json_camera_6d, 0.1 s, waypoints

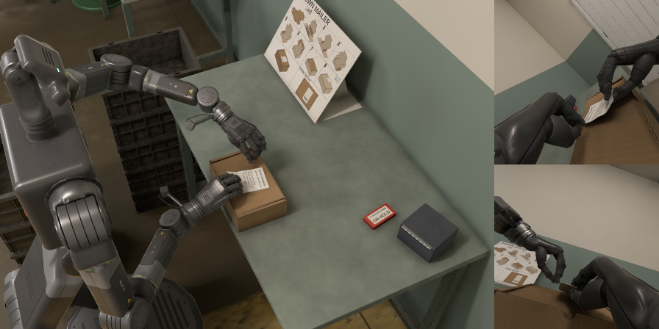R -39 46 1691, 66 -26 71, 45 -61 -65, 0, tips 16 40 124, 21 52 125, 5 51 123, -12 47 121, -28 49 109. L 11 -20 1736, 44 80 41, -52 -15 84, 0, tips 13 -44 121, 23 -50 126, 4 -50 125, -13 -51 122, -28 -73 109. Base. Camera 1415, -3 -65 -76
{"right": {"position": [-0.039, 0.046, 1.691], "rotation": [-0.601, -0.745, 0.289, 0.453, -0.615, -0.646], "gripper": 0.000, "thumb": [0.016, 0.040, 0.124], "index": [0.021, 0.052, 0.125], "middle": [0.005, 0.051, 0.123], "ring": [-0.012, 0.047, 0.121], "little": [-0.028, 0.049, 0.109]}, "left": {"position": [0.011, -0.020, 1.736], "rotation": [-0.731, 0.587, -0.348, -0.520, -0.147, 0.842], "gripper": 0.000, "thumb": [0.013, -0.044, 0.121], "index": [0.023, -0.050, 0.126], "middle": [0.004, -0.050, 0.125], "ring": [-0.013, -0.051, 0.122], "little": [-0.028, -0.073, 0.109]}, "base": [0.000, 0.000, 0.000]}

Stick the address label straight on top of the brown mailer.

{"right": {"position": [-0.038, 0.048, 1.692], "rotation": [-0.663, -0.686, 0.301, 0.428, -0.677, -0.599], "gripper": 0.000, "thumb": [0.015, 0.053, 0.119], "index": [0.020, 0.044, 0.123], "middle": [0.005, 0.047, 0.122], "ring": [-0.013, 0.046, 0.120], "little": [-0.028, 0.049, 0.109]}, "left": {"position": [0.023, 0.003, 1.716], "rotation": [-0.731, 0.588, -0.348, -0.520, -0.148, 0.841], "gripper": 0.000, "thumb": [0.014, -0.043, 0.122], "index": [0.022, -0.050, 0.126], "middle": [0.004, -0.049, 0.124], "ring": [-0.013, -0.050, 0.122], "little": [-0.028, -0.073, 0.109]}, "base": [0.000, 0.000, 0.000]}
